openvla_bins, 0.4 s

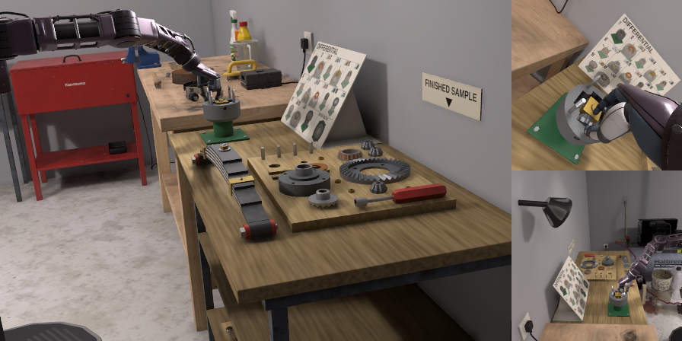R -142 -234 1988, 7 95 31, 97 -14 20, 12, tips 13 22 104, 13 57 105, 5 37 60, -9 34 54, -18 33 48. Base. Camera 514, -7 -95 -31

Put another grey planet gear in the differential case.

128 105 121 128 128 128 40 128 128 128 128 128 128 128 128 129 128 128 129 127 128 129 128 128 128
